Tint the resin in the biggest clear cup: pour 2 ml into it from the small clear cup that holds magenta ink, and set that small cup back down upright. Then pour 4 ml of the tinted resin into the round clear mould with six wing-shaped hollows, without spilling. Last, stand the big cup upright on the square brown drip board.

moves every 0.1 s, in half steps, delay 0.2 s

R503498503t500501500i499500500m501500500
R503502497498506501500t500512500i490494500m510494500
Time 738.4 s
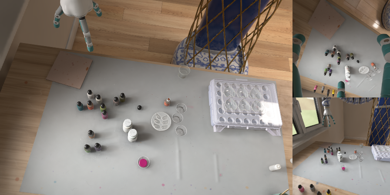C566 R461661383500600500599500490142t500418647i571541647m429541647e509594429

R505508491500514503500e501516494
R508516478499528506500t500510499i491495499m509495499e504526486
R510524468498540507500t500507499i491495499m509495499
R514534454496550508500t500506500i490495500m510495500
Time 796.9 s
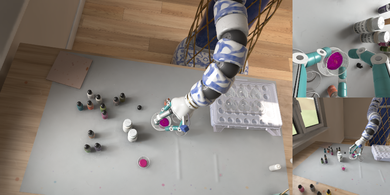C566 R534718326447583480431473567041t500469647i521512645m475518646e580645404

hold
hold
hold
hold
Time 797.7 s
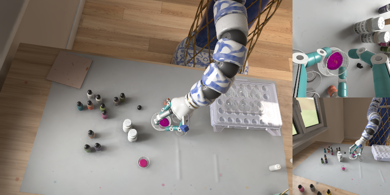C566 R534718325449583479431475568041t500469647i521512645m475518646e579645405

R496496495480500475500
R496498495478500474500
R496498495480500473500
R498496491480500473500
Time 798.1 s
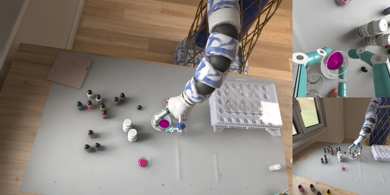C566 R533718324459586470429491570041t500469647i521512645m475518646e573646410

R498496491480500473500
R498498494480500473500
R496498498480500473500
R496498501479498471500
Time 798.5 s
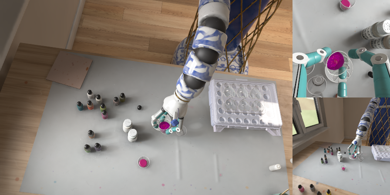C566 R533718322473588461429509570041t500469647i521512645m475518646e568647414

R495498504479498471500
R497500505480498473500
R498502507480500473500
R498500507480500473500
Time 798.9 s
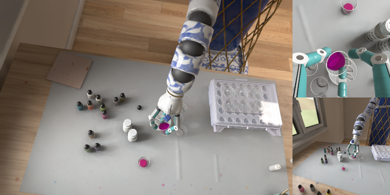C566 R533718321487586451432527567041t500469647i521512645m475518646e562648419

R498500504484500477500
R497498503486500483500
R500498503490500488500
R500500503491500489500
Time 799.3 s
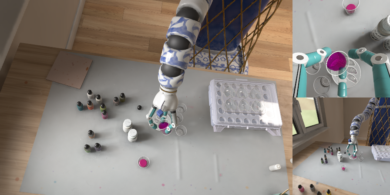C566 R532718322498582443436542564041t500469647i521512645m475518646e559650423

R501500504491500489500
R500500503492500491500
R500500503495500494500
R501500502
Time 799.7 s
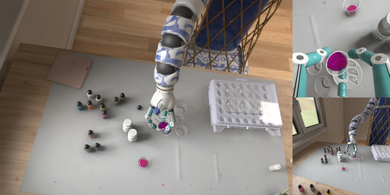C566 R532718322502580440439549562041t500469647i521512645m475518646e558651425

hold
hold
hold
hold
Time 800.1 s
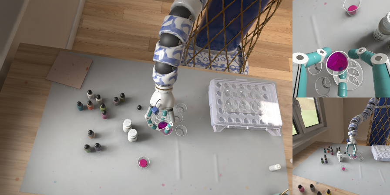C566 R532719322503579439440551562041t500469647i521512645m475518646e557651425

hold
hold
hold
R503496503
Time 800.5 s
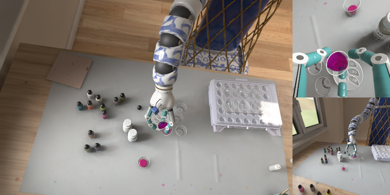C566 R532719322503579439440551562041t500469647i521512645m475518646e557651425

R503494503
R503492503
R503492500505500506500
R504492499511500514500
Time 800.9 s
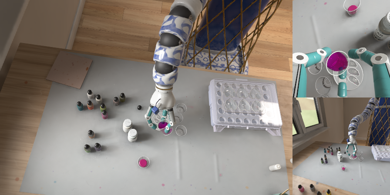C566 R532718322503579439440550562041t500469647i521512645m475518646e557651425

R507494496518500524500e514484476
R509494498522500533500
R509494495528500540500
R507494496529500541500
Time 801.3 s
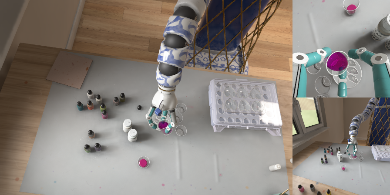C566 R533718322495584445435539565041t500469647i521512645m475518646e559649422

R508494494529500541500
R507496496529500544500
R506498498529502544500
R507498496527502542500
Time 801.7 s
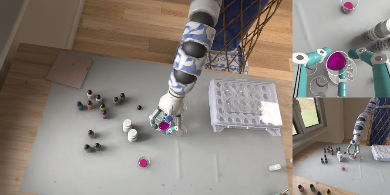C566 R533718322473588461428509569041t500469647i521512645m475518646e566647415

R506498495526502538500
R506498498524500535500
R504498499521500529500
R504498499516500523500
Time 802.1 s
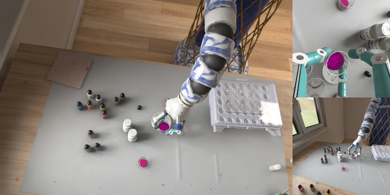C566 R533719321457586471429488569041t500469647i521512645m475518646e575645406

hold
hold
R503498503503500503500
hold
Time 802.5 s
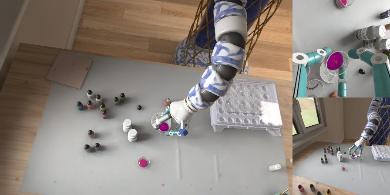C566 R533718321449583477431476568041t500469647i521512645m475518646e580644402

hold
hold
hold
hold
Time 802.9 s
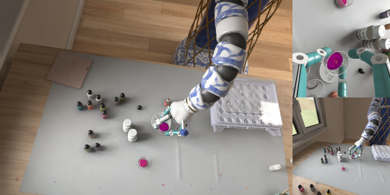C566 R533718321449583477431475568041t500469647i521512645m475518646e580644401

R501498504
hold
hold
R500496503
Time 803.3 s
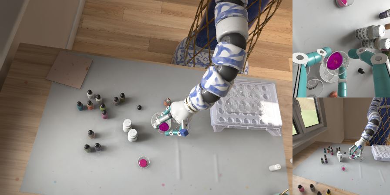C566 R533718321449583477431475568041t500469647i521512645m475518646e580644402

hold
hold
R501498502
hold
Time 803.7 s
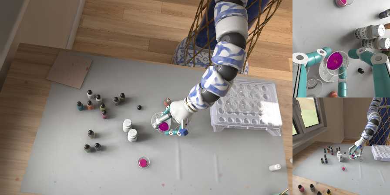C566 R533718322449583477431475568041t500469647i521512645m475518646e580644402

hold
hold
hold
hold
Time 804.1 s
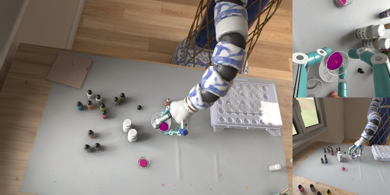C566 R533718322449583477431475568041t500469647i521512645m475518646e580644402

hold
hold
hold
hold
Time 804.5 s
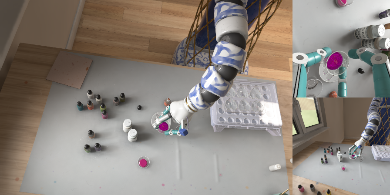C566 R533718322449583477431475568041t500469647i521512645m475518646e580644402

hold
hold
R495482507
R486466511
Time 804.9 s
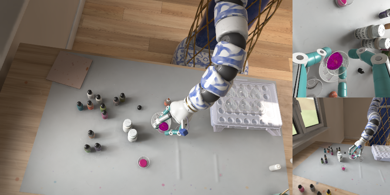C566 R533718322449583477431475568041t500469647i521512645m475518646e580644402

R473444520
R462430526
R445422537
R429428549e428478552
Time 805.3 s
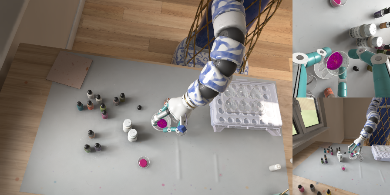C566 R529712324449583477431475568041t500469647i521512645m475518646e576643405

R414444559500498500500e421480558
R401466566e419486562
R398482569e424490565
R392492571500498500500e426492564
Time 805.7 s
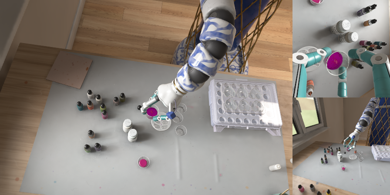C566 R517702332449583477430476567041t500469647i521512645m475518646e564640414

R392496571498496501500e429492564
R394496572e430490566
R394496575
R395498574500496500500
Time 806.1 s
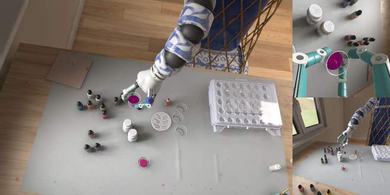C566 R499701343449583476429476566041t500469647i521512645m475518646e552639425

R394498572
R392498574500496500500
R394498575
R395496574498496501500
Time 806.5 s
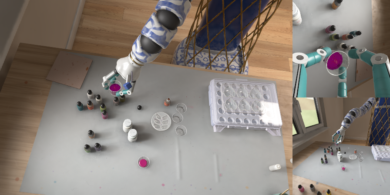C566 R482702355450583475428476565041t500469647i521512645m475518646e542637434

R394494572
R395496574
R395498574498498501500
R394496572
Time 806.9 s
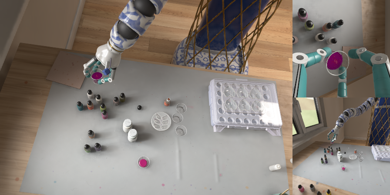C566 R464702366450583474427476564041t500469647i521512645m475518646e534635441

R395496571498498501500
R397502570501498502500
R406526565501498502500
R423552554
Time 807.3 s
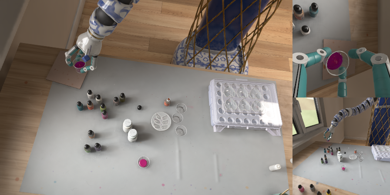C566 R447702377450583473426476563041t500469647i521512645m475518646e526632445

R448574538
R474580522
R495576509
R504562502
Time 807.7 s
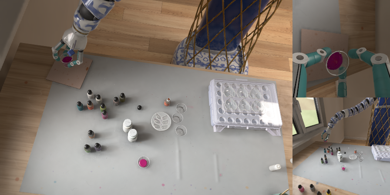C566 R436712384451583473426476562041t500469647i521512645m475518646e522634441

R504542499
R507530499
R506516501
hold
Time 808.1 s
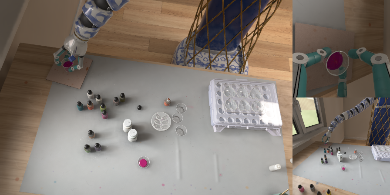C566 R436721385450583473426476562041t500469647i521512645m475518646e523637437

hold
hold
Rt500505499m504495499
Rt500502500m501498500
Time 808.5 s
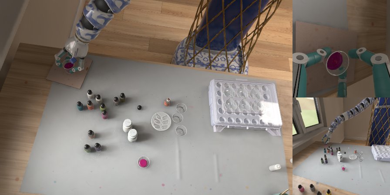C566 R436722385450583473426475562041t500469647i521512645m475518646e524637436

Rt500499500i501501500m499500500
Rt500496500i503502500m497501500
R503498500t500495499i505503500m496502499
Rt500489499i512507501m489504500
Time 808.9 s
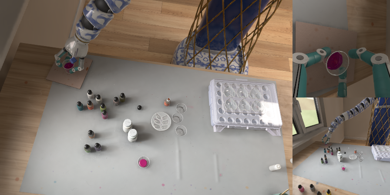C566 R436722385450583474426475562044t500468647i522513645m473519647e524637436

Rt500492499i511506501m492502500
Rt500496500i509505501m495500500
Rm499499500
hold
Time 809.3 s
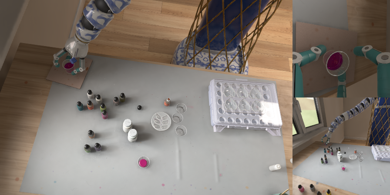C566 R436722384450583474426475562064t500458646i533519646m465521646e524637436

hold
hold
R509482508
R519464513
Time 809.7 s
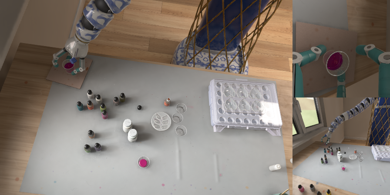C566 R436722384450583474426475562065t500459647i535520646m465521646e524637436

R528444518
R537432519
R539418519e502476581
R539404519e497462581
